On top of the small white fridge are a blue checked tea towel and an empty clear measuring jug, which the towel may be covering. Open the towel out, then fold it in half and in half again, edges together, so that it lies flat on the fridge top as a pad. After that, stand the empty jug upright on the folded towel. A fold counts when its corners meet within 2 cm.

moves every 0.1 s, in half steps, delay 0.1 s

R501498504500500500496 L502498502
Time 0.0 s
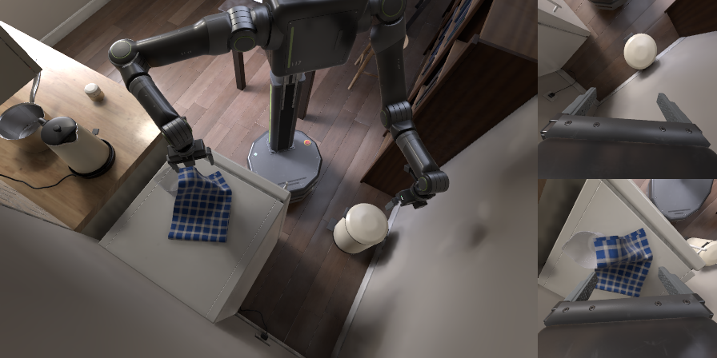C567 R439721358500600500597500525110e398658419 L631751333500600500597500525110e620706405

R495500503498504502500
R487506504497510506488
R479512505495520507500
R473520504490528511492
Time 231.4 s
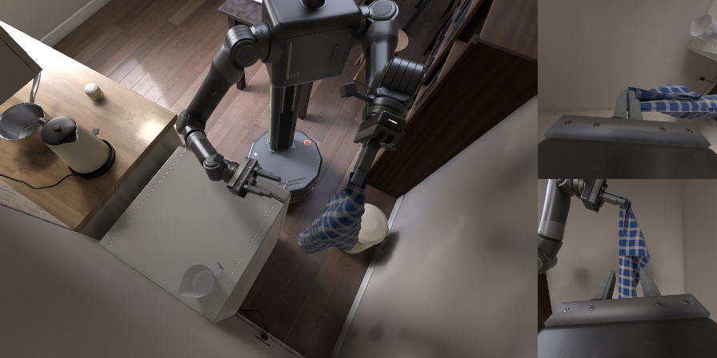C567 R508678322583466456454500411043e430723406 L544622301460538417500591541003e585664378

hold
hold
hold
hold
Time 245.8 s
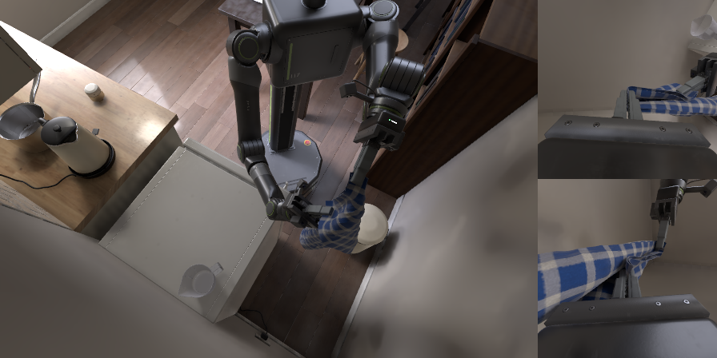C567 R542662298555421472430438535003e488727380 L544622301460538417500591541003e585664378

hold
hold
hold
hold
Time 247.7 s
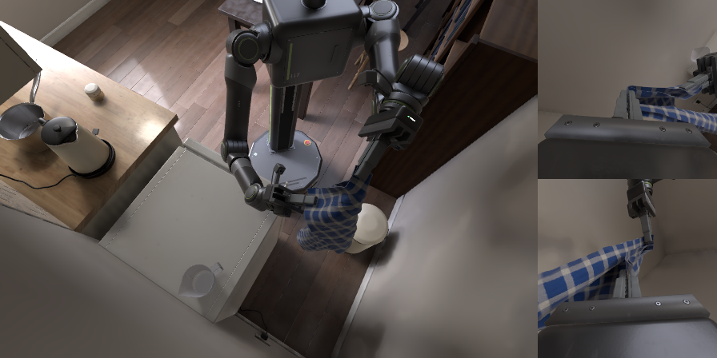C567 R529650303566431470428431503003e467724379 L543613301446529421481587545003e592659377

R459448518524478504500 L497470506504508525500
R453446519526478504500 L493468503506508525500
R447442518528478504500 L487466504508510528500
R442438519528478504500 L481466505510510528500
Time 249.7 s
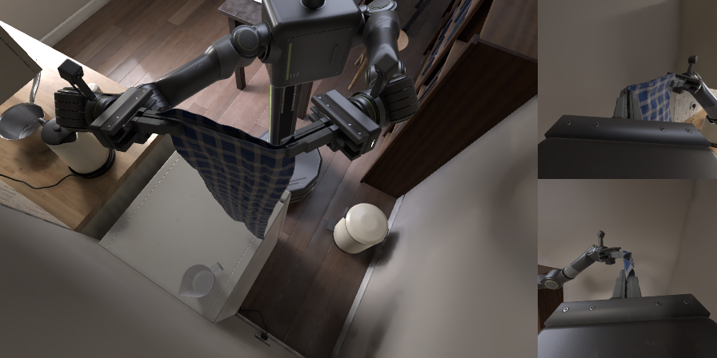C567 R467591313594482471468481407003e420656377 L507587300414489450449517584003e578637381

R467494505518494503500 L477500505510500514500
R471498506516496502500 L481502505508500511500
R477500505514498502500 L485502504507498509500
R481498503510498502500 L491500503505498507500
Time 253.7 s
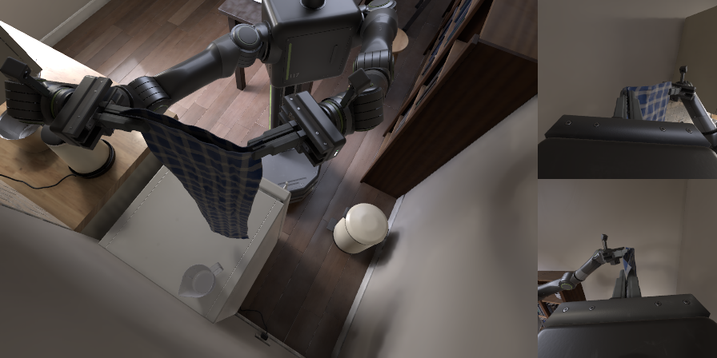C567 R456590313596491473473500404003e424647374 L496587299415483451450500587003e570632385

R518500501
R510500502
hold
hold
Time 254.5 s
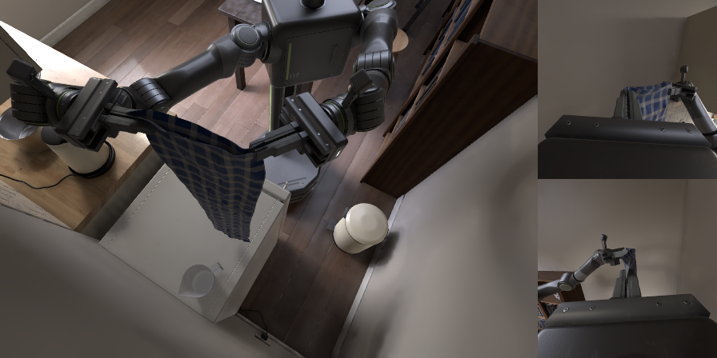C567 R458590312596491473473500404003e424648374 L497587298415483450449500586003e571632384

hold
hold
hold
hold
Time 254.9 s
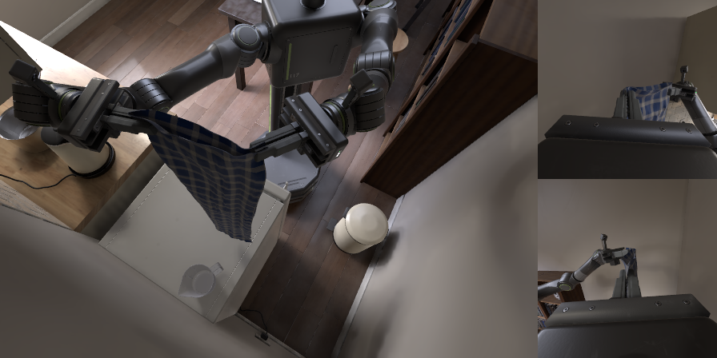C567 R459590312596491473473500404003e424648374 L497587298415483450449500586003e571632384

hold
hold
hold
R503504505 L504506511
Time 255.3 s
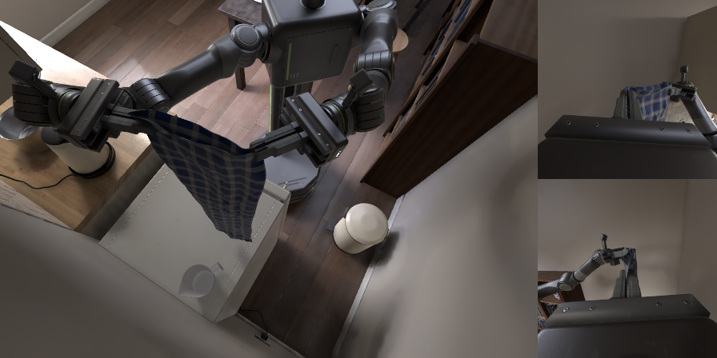C567 R459590312596491473473500404003e424648374 L497587298415483450449500586003e571632384

R503516505e505516495 L504518511e498514502
R501530504e507530495 L504532511e498528502
R501542504e503542496 L504544511e498546498
R503546505e500544498 L504548511e501552496
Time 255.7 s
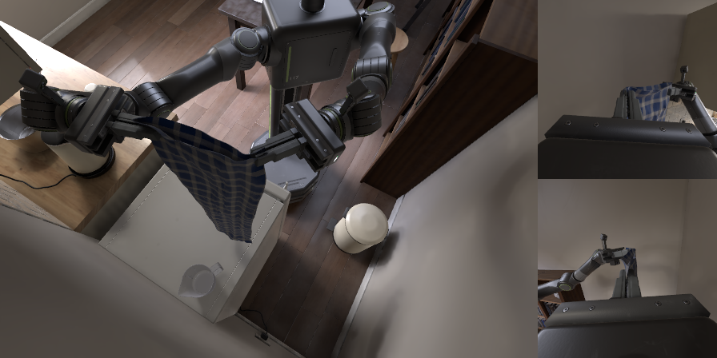C567 R458597312596491473473500404003e423655374 L497594298415483450449500586003e571640384

R503540507e503540496 L504542511e498542500
R503534507e507536493 L504536511e497532504
R503532507e507536493 L506534513e497530504
R503536507e507538493 L506538513e498534502
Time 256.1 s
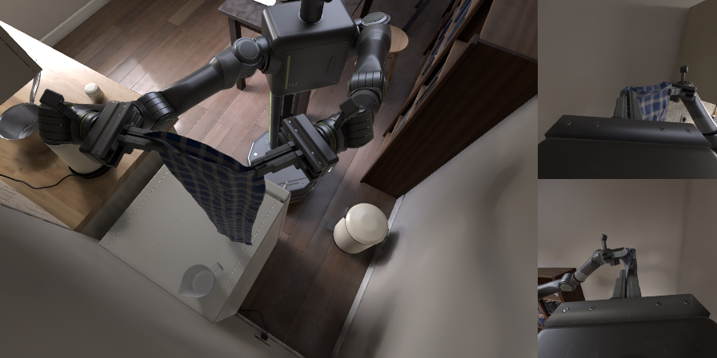C567 R458605312596491473473500404003e423662374 L497602298415483450449500586003e571647383

R503538505e507540493 L504540511e497536504
R503534505e509534491 L503534509e495524505
R503520505e512522490 L503520509e495506509
Re511506492 Le495496507
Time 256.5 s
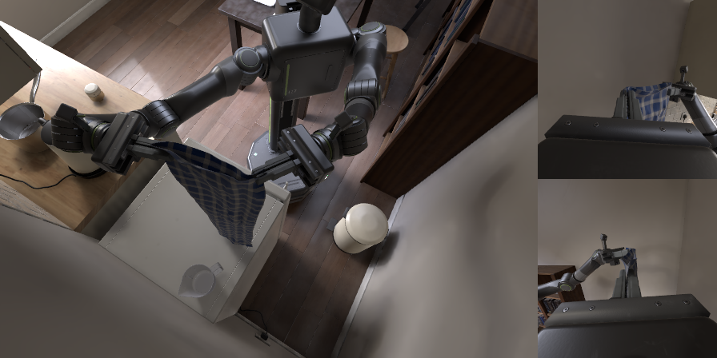C567 R458613312596491473473500404003e424671374 L496610298415483450450500586003e571656384

hold
hold
hold
L505504509
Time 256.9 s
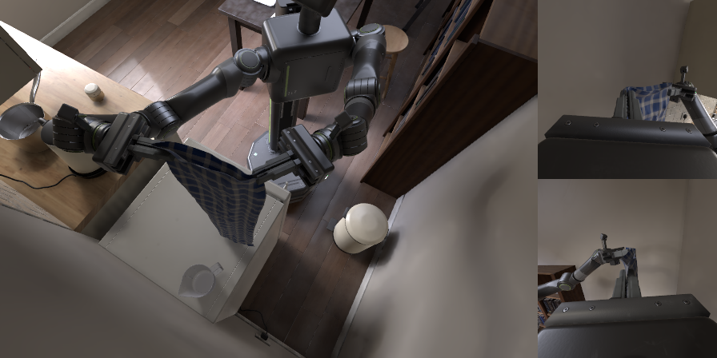C567 R459613312596491473473500404003e424671374 L497610299415483450449500586003e571655384

hold
hold
hold
hold
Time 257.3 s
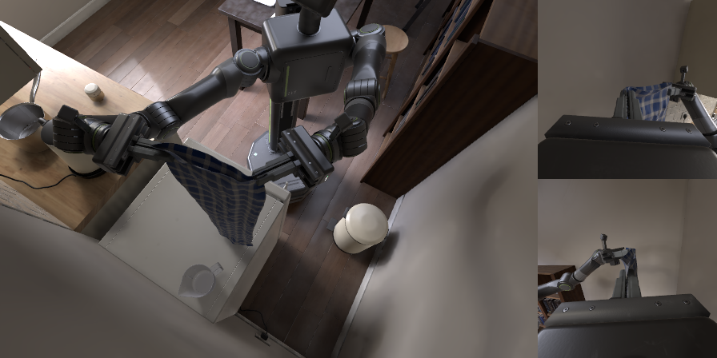C567 R459613312596491473473500404003e424671374 L497610298415483450449500586003e571656384

hold
R501498504
hold
hold
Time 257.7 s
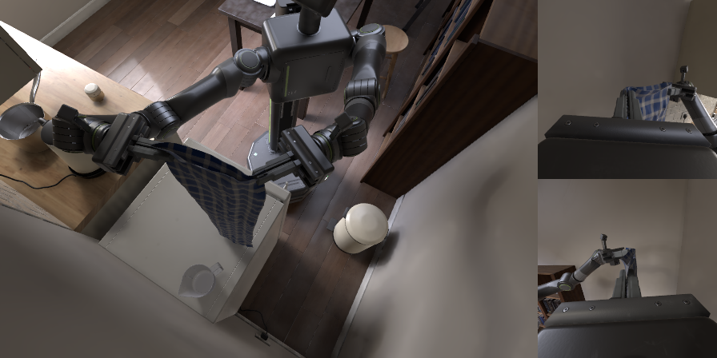C567 R458613312596491473473500404003e424671374 L497610298415483450449500586003e571656384

hold
hold
hold
hold
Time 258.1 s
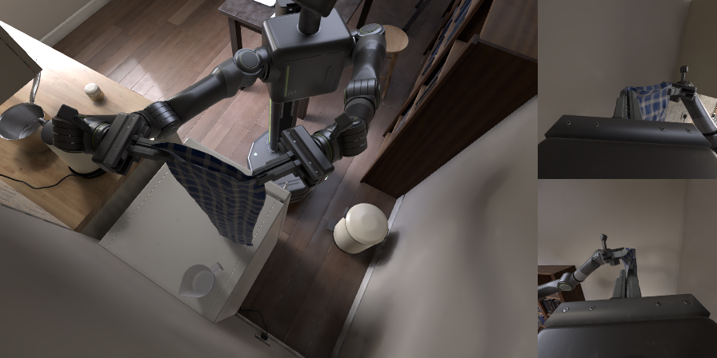C567 R458613312596491473473500404003e424671374 L497610298415483450449500586003e571656384

hold
hold
hold
R503504509497496504500 L506506515503504496500
R504512513495488509500 L507514519505506493500
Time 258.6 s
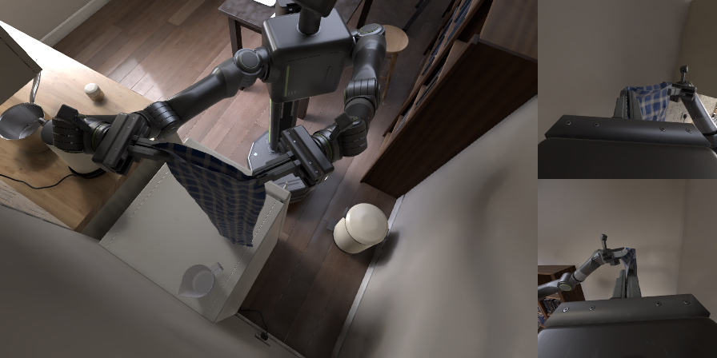C567 R458614312596492475474499403003e424671373 L497611299414484451450500587003e571656384

R505518517492482515500 L512522526508510487500
R510524524491478519500 L515528535508514485500
R513522536492478515500 L519524545508518487500
R513516547493480509500 L520518552506522489500
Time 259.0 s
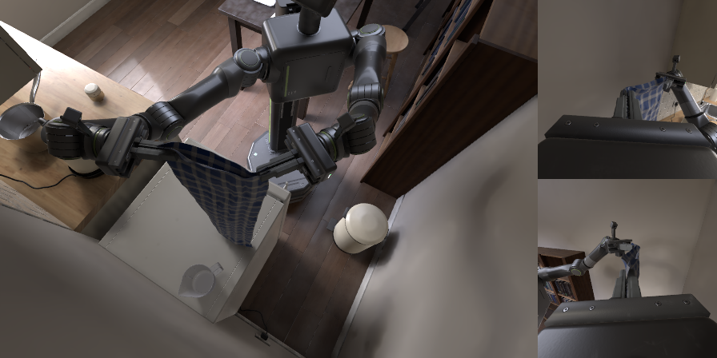C567 R460619317599502490490491401003e428668371 L499616304409496459459499591003e575660382

R514512551493484505500 L518512555503522492500
R516510553493486503500 L515512557501520496500
R516512553493488503500 L516514555500520498500
R516514553491488505500 L518516553500522500500
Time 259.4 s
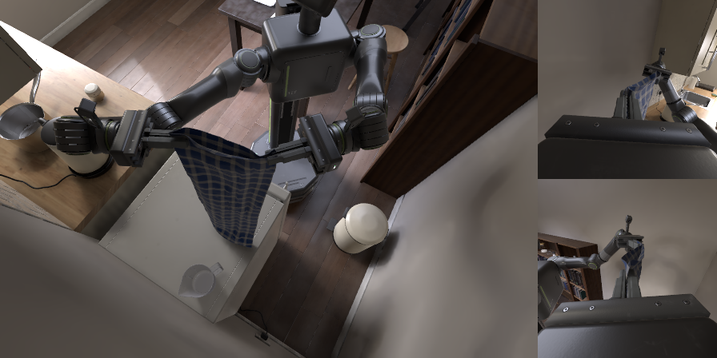C567 R463622327600505500501485401003e423673374 L502619315404500474474499596003e579668380

R516518551493486505500 L518518553500522502500
R518522551495484505500 L518520551500522500500
R518526553495482505500 L518526553500524500500
R518532555495478507500 L518532555500526500500
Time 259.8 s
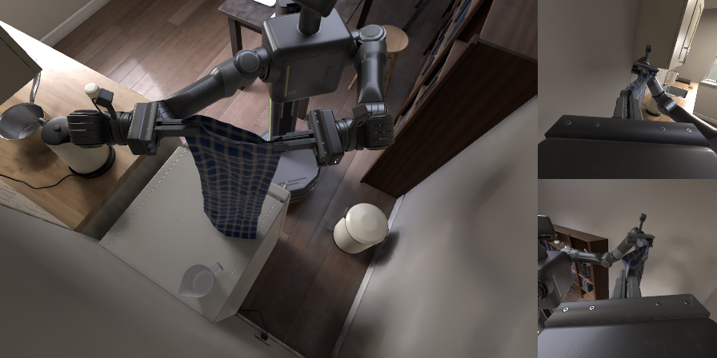C567 R466627338599509511513481403003e418677379 L506624326400500490490499600003e583676378

R518538555492476511500 L517538557500528500500
R518542555490478515500 L519542558500528500500
R517546557487482520500 L519546558500530500500
R517544557482486524500 L517546557498530500500
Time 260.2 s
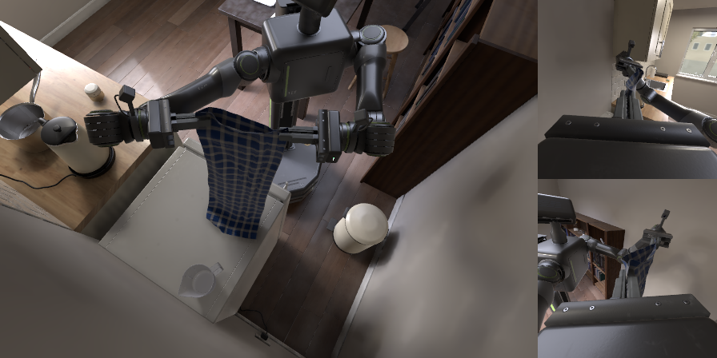C567 R469635348595519524528477407003e416679382 L509632336400500508508499600003e584684378

R517544557480488523500 L518544555498526500500
R518544555481486521500 L518544555500522500500
R516542551481482519500 L516542551500518500500
R515540547481480519500 L517540547500512500500
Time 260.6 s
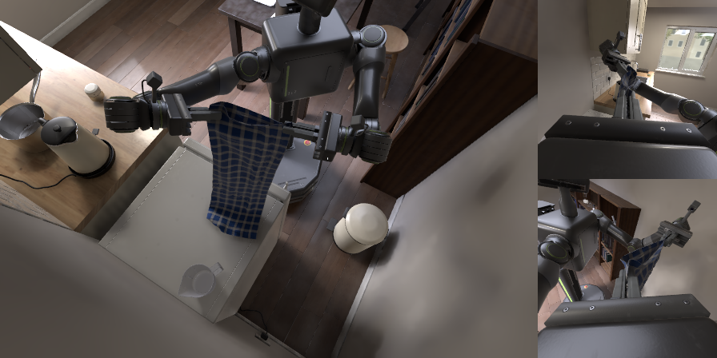C567 R473645359587538530542470414003e410678390 L513642348404500526526499596003e584695379

R517538545481478519500 L517540547500506500500
R517540547483478520500 L517540549
R518542553489478519500 L518542553
R519546558493476519500 L519546558500502500500
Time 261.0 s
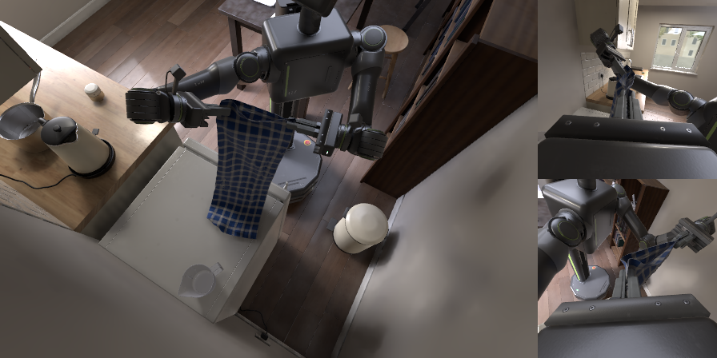C567 R477656371573556538562468429003e409677392 L516653359404499530530500596003e582712384

R519548560497474518500 L519548560
R519548558502476516500 L519548558
R516542551504482513500 L518542551
R514534543503488509500 L516534543
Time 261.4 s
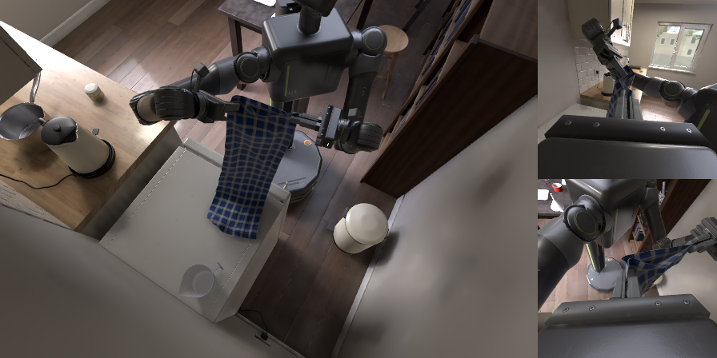C567 R481665381560564549576475440003e409680391 L520663370405499530530499595003e579724390

R511524534501492506500 L511524532
R507514523 L507516523
R504506513 L504508513
hold
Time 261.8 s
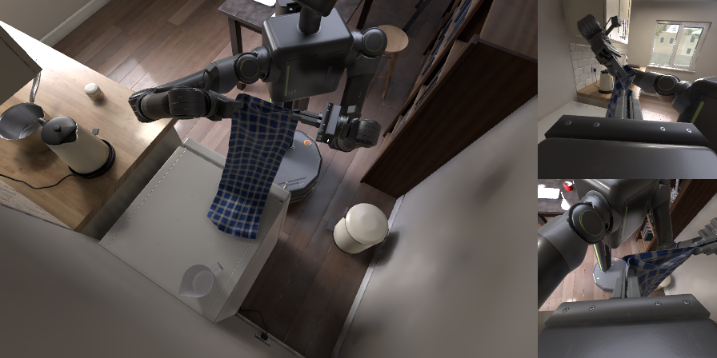C567 R483670387555565552579478443003e408679394 L521668376405499530530499595003e576731396

R502500502
R502500502500498500500
L504498503
hold
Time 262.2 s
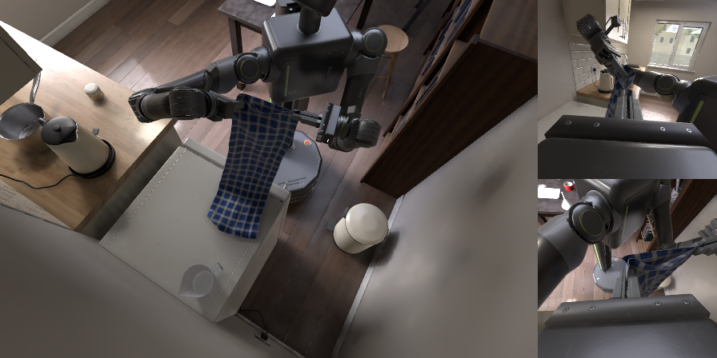C567 R483671387555565553580478444003e408680393 L522668376405499530530499595003e576731395

hold
R499498504500500502500
hold
hold
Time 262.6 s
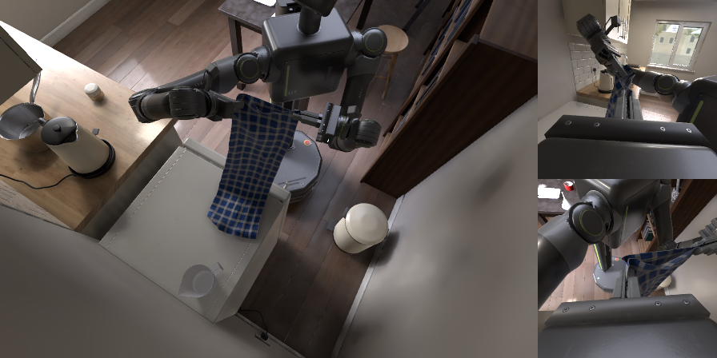C567 R483671387554565552580479443003e408680393 L522668376405499530530499595003e576731395

hold
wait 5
R501504504e503514494 L501504504e503504496
R501516504e503524494 L501514504e503514496
R501526504e503536494 L504526503e503526496
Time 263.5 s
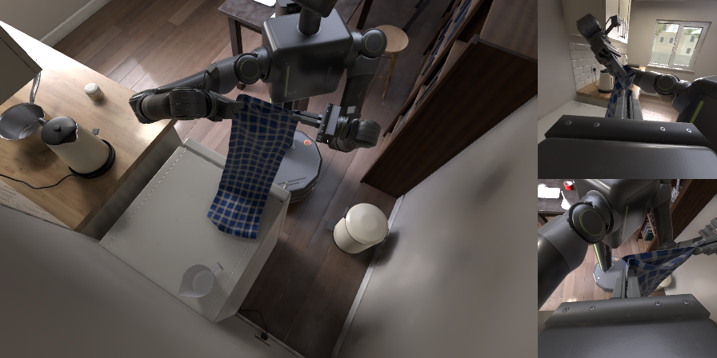C567 R483672387554566552580479444003e408682393 L521670376405499530530499595003e576733395

R501536504e500542498 L504538503e502536498
R501548504e497546504 L502548502e499544504
R499550504e497546504 L501548504e497544504
R499542504e500546498 L501542504e500540500
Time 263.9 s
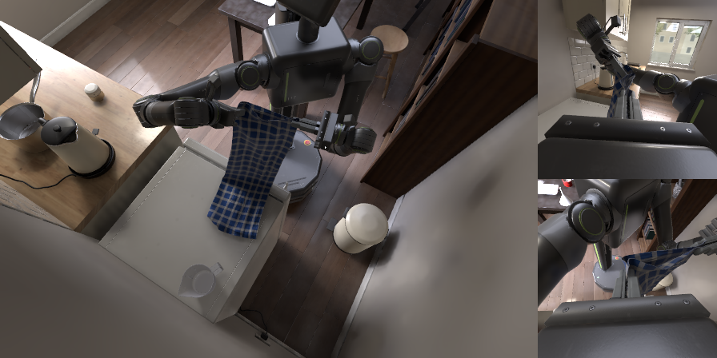C567 R483683387554565553580479444003e407690395 L522680376405499530530499595003e575743396

R501538504e503546494 L504538503e502538498
R502534502e503546492 L504534503e503534496
R502536502e503544494 L504536503e502536498
R501536504e503544496 L502536502e502536498
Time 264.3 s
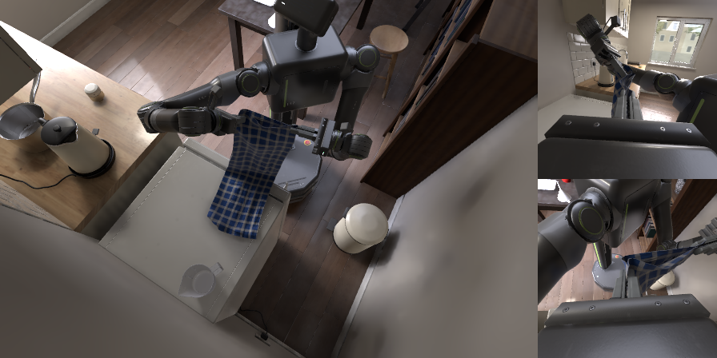C567 R483690387555565552580479443003e407697394 L522687376405499530530499595003e575749396

R501536506e503544496 L501536504e500536498
R499534504e503544494 L501534504e503534496
R499534504e503546494 L502534502e503536496
R502536502e503548494 L502538502e503538496
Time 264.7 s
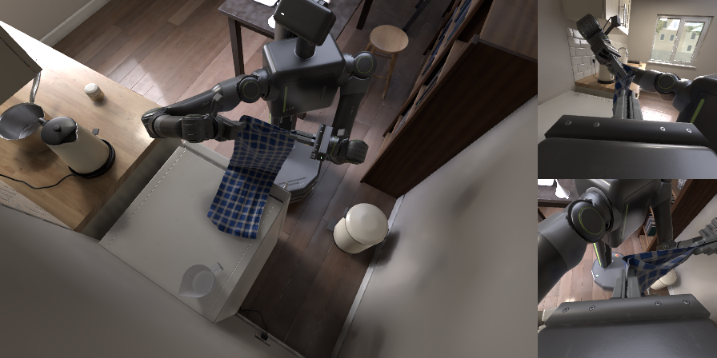C567 R483699387555565552580479443003e407705395 L522696376405499530530499595003e575758396

R502538502e503546494 L504538503e502538498
R501538504e501544496 L503538505e502536498
R501536504e503544496 L501536504e502536498
R499532504e503544492 L501532504e503534494
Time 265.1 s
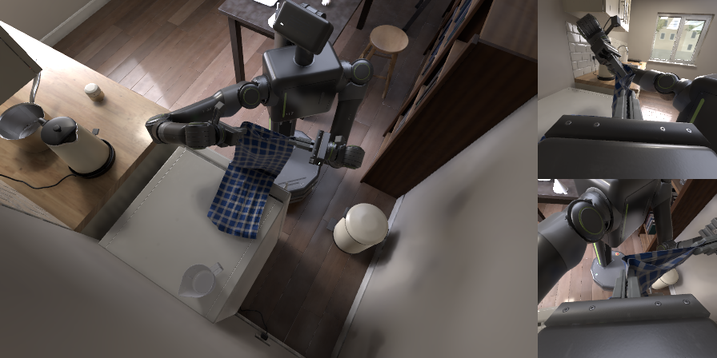C567 R483707387555565552580479443003e407714394 L522704376405499530530499595003e575766396

R499524504e508546485 L502524502e508528489
R502512502e508534487
R502502502
L503500505
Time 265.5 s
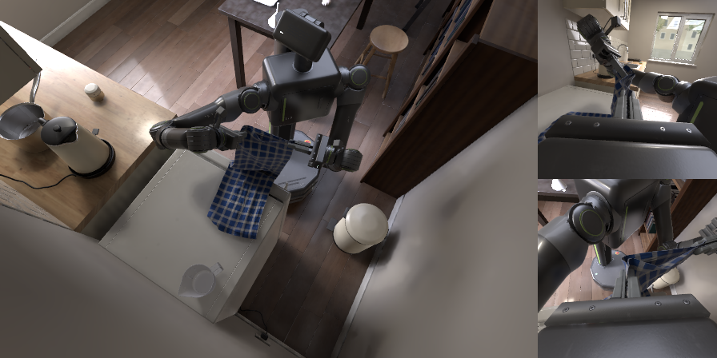C567 R483712387555565552580479443003e408722393 L521708375405499530530499595003e576772395

hold
hold
hold
hold
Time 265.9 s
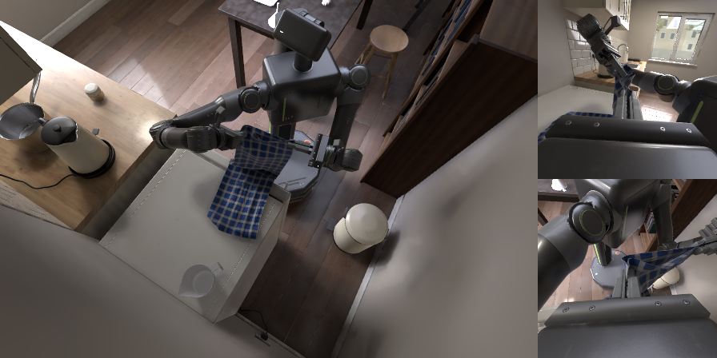C567 R483712387554566552580479443003e408721393 L522709376405499530530499595003e576772395

hold
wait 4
R501490504494500501500 L502490502500504500500
R501478504486502502500 L502478500498508500500
R500462502478506501500 L500460498498510500500
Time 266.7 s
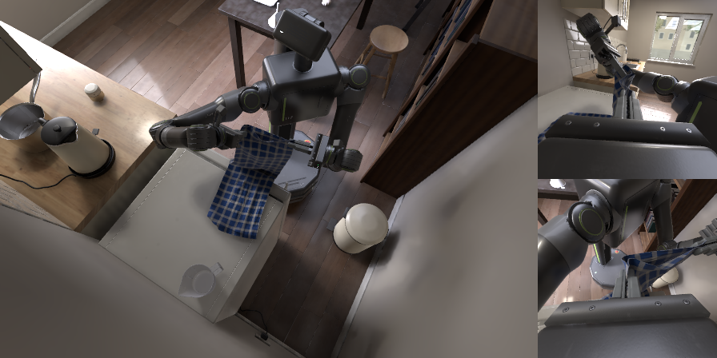C567 R483710387554567550580477444003e408721393 L521707376405499532532499595003e576772395

R498446500474510498500 L499444494498512500500
R497432495477514492500 L499430492500510500500
R496424489482518487500 L498422488500506500500
R496420485489520482500 L498418486
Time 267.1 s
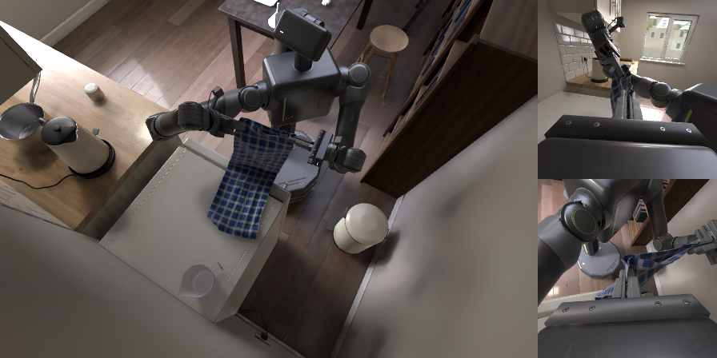C567 R482698386561573532573464442003e408712395 L521694373408500540540500592003e581760387

R497418483495518479500 L498420484
R497420481500518476500 L497422481
R497424479506516475500 L497422479498500502500
R495424477512512476500 L497424477495500503500
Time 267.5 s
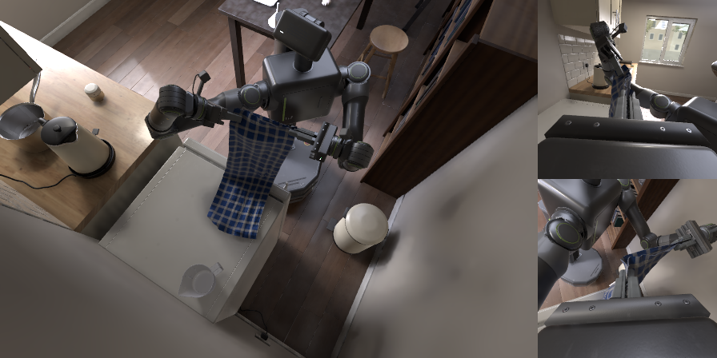C567 R480678381578560520555451432003e410708393 L520675368408501540540501592003e587737379

R496426473514508474500 L498428473493496503500
R495430465510506473500 L497430465489488504500
R494432461504508476500 L494430461485482506500
R494436459499512480500 L494436459485478508500
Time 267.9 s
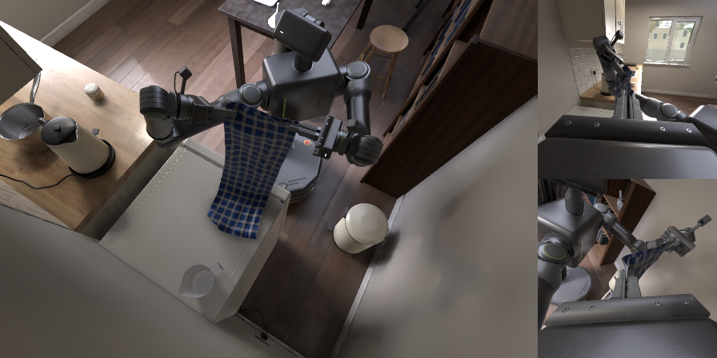C567 R479662372589542519541447425003e417707383 L518659360406501533533509594003e589719377

R495442457495516481500 L497442457484476510500
R497446457495520483500 L497446455482474511500
R497448457495520483500 L497448455482474511500
R497448455495520483500 L497450457484474512500
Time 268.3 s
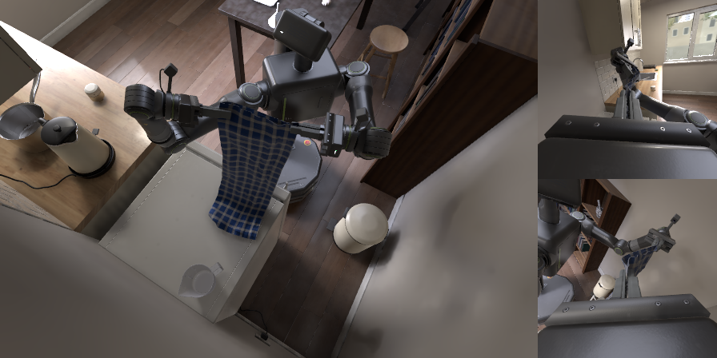C567 R477652363595532507525441423003e421704379 L517648350402497518517522596003e590710378

R497450453495520483500 L497452455486474514500
R499452453495520483500 L499452453486474514500
R501454452494518485500 L499452451488474514500
R501454454496514489500 L501454454490476515500
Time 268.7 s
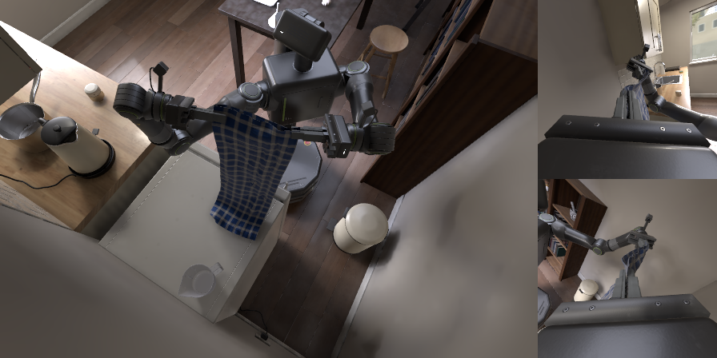C567 R476640350598518491504436423003e426700375 L516636338401488497493534594003e590701379

R503456456497510493500 L503456456492478513500
R506458458499506496500 L504460458494478511500
R508462461 L505462464494480511500
R507468469 L507468471497486508500
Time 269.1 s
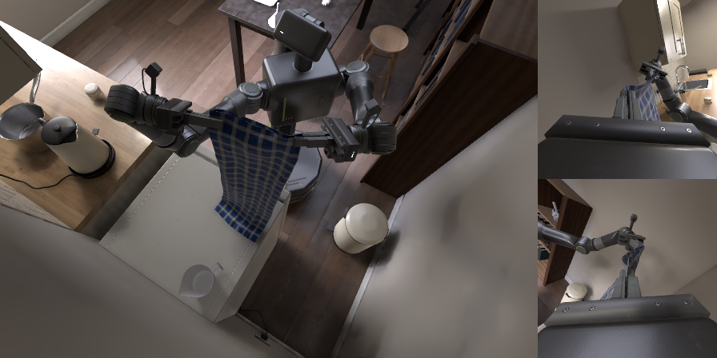C567 R477632341598514486499435424003e434693371 L516628329403480484477537590003e589696381

R506474477498502500500 L506476477499490506500
R504482486 L504482486499494504500
R505490493 L503488494500496502500
R504494499
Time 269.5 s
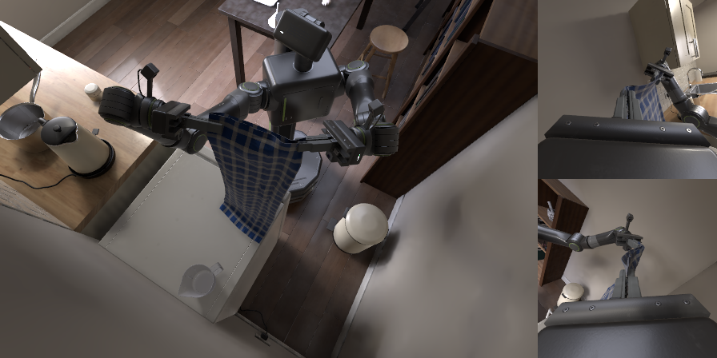C567 R478627336598514485498435424003e441685369 L517624323405476478470537588003e587690383

hold
hold
hold
hold
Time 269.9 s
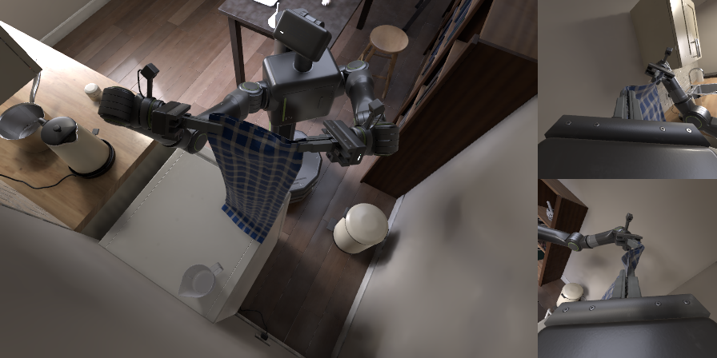C567 R478627335598514485498435424003e442684369 L517623323406476477469537588003e587689383

hold
R499498504
hold
hold
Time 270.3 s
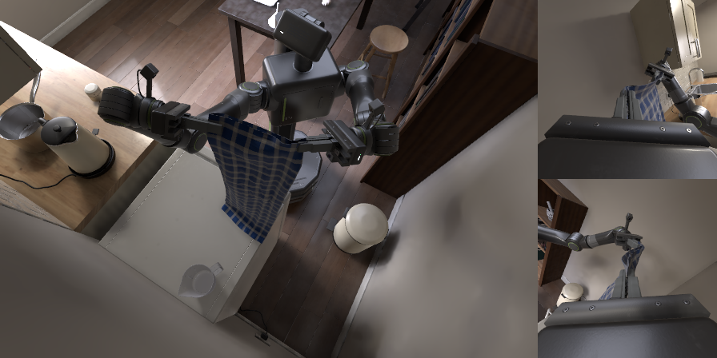C567 R478627335598514485498435424003e442684369 L517623323406476477470537588003e587689383

hold
hold
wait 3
R502500502500500498500 L503498505500498502500
R507502495503500496500 L507494497501494506500
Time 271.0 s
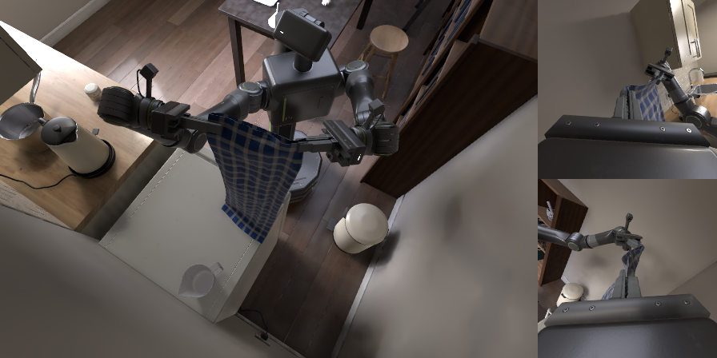C567 R478627335598514485498435424003e442685369 L517623323406476477469537588003e587689383

R512502490505498493500 L509492491500490510500
R516502486505498491500 L510490487500488512500
R517504484505498491500 L512488486502486512500
R517504484505498491500 L512486488502486512500
